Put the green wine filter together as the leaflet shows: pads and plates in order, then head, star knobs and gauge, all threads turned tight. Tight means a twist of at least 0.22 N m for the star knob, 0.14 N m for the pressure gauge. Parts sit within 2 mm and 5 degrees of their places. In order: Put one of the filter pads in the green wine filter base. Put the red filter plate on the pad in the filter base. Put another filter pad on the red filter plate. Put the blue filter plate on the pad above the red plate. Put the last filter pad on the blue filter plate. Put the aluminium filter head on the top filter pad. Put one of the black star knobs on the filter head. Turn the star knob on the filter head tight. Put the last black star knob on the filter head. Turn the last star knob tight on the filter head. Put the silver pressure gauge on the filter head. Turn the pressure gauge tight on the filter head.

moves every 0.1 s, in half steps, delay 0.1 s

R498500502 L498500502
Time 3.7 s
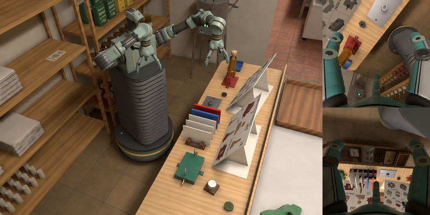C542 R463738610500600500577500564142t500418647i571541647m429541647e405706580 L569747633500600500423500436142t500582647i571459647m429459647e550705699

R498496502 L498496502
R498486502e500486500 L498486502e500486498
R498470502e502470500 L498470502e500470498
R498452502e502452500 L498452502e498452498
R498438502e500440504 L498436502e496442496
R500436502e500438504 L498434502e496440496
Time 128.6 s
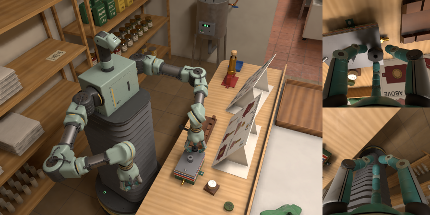C542 R446777426500600500401500516014t500485647i513508647m487508646e377730419 L526796492500600500509500600044t500530646i526485646m474485647e533729562

L500500502500598500500t500501500i498501499m501501499
L500502502500634500500t500498497i492505495m507503495
L500502502500648500500t500493495i487509492m513506492
L500500502500654500500t500491496i486510493m515507493
L500498504500656500500t500491496i485510492m516508493
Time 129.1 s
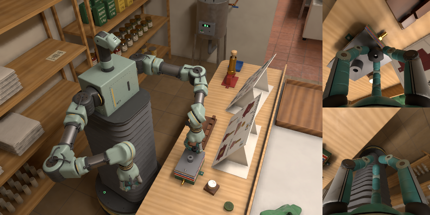C542 R446777426500600500401500516014t500485647i513508647m487508646e377730419 L526796492500600500566500575033t500524645i521486646m478489646e533725561

L500498504500656500500t500489496i483511491m518508492
L500498504500656500500t500489495i482512490m519509491
L500498504500656500500i484512491m520508491
L500498504500656500500
L500498504500656500500i484513491
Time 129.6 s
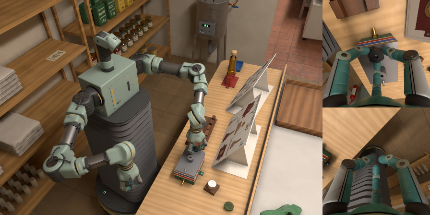C542 R446777426500600500401500516014t500485647i513508647m487508646e377730419 L526796492500600500597500477032t500523645i520486646m478490646e533720560

L500498504500656500500m520507491
L502498504500656500500
L502498504500654500500
L502498504500654500500
L502498502500654500500
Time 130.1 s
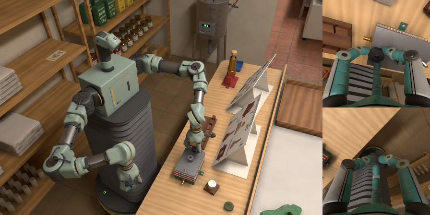C542 R446777426500600500401500516014t500485647i513508647m487508646e377730419 L526796492500600500525500403032t500524645i520487646m478490646e532717559

L502498502500656500500
L502498502500656500500
L502498502500656500500
L502498502500656500500
L502498502500656500500
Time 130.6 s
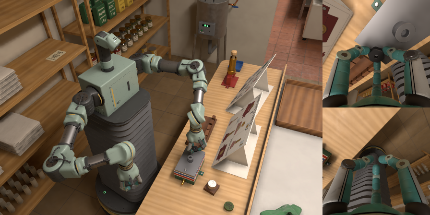C542 R446777426500600500401500516014t500485647i513508647m487508646e377730419 L526796492500600500426500433032t500524645i520488646m479490645e531714558

L500498502500656500500
L500498502500656500500
L500498502500656500500
L500498502500656500500
L500498504500648500500
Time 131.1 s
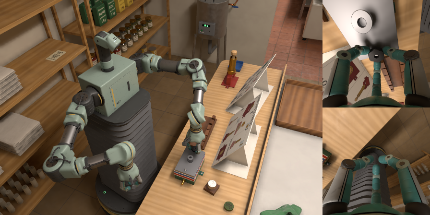C542 R446777426500600500401500516014t500485647i513508647m487508646e377730419 L526796492500600500406500534032t500524645i521488646m479491645e530712557

L500498504500608500500
hold
L500498504500522500500
hold
hold
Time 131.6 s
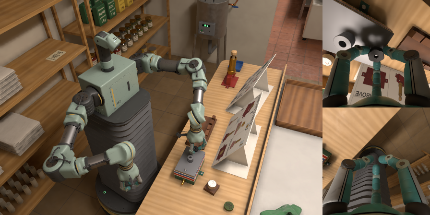C542 R446777426500600500401500516014t500485647i513508647m487508646e377730419 L526796492500600500449500586032t500524645i521488646m479490645e530711557

hold
L500498504500496500500t500494498i491506496m510503496
L500498504500486500500t500501500i499500500m501500500
L500498502500446500500t500502500i501499500m499499500
L500500502500400500500t500503500i502499500m498499500
L498500502500366500500t500503500m497499500
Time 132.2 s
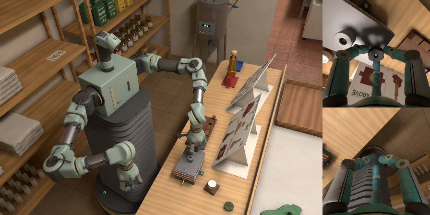C542 R446777426500600500401500516014t500485647i513508647m487508646e377730419 L526796492500600500437500578036t500526645i524487647m478489646e530711557

L498502502500350500500
L498500502500346500500i502499500m497498500
L500500502500344500500t500501501i502498500m497498500
L500500502500344498500t500502501i502498500m498497500
L500502502498346498500
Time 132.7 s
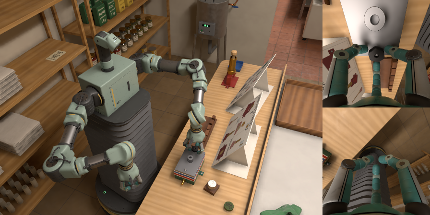C542 R446777426500600500401500516014t500485647i513508647m487508646e377730419 L526796492500600500401500485043t500529646i525485646m474487646e531712558

L498502502498346498500
L498502504498344500500i501500500
L500500504500344500500
L500500502500344500500
L500500502500344500500
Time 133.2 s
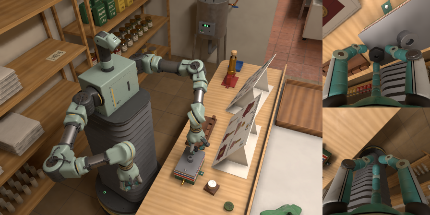C542 R446777426500600500401500516014t500485647i513508647m487508646e377730419 L526796492500600500467500406045t500530646i527485646m474485646e531715559

L498500502500344500500
L498500502498344500500
L498500504500346500500
L500500502500346500500
L500500502500346500500
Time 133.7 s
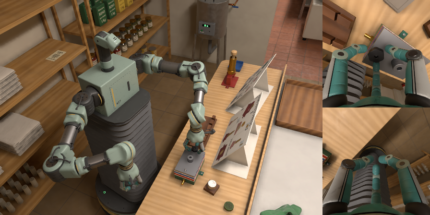C542 R446777426500600500401500516014t500485647i513508647m487508646e377730419 L526796492500600500568500427045t500530646i527485646m474485646e532718559

L500502502500344500500
L500502502500344498500
L500500502500344500500
L500500504500344500500
L500500502500344500500
